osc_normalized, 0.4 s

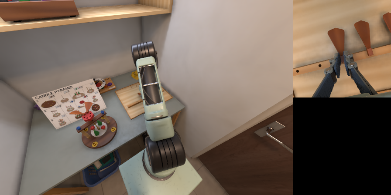R 572 -231 59, 26 1 -96, -1 -100 -1, 11. Base. Camera -13 93 788, 57 -35 -74, -53 -85 0

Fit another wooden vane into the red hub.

[0.003, 0.013, 0.160, 0.000, 0.001, -0.028, 0.88, 0.000, 0.000, 0.000]
